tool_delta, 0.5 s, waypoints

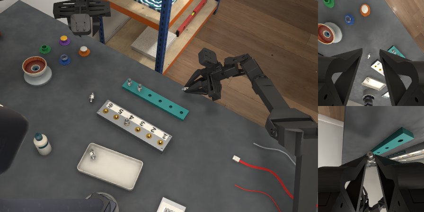R 155 825 612, -77 64 -1, 0 -2 -100, 15. L -162 692 695, 1 100 1, 99 -1 13, 33. Camera 882, 6 84 55, 100 -8 0

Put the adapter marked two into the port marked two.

R476528505496504555496 L500500500500500500500
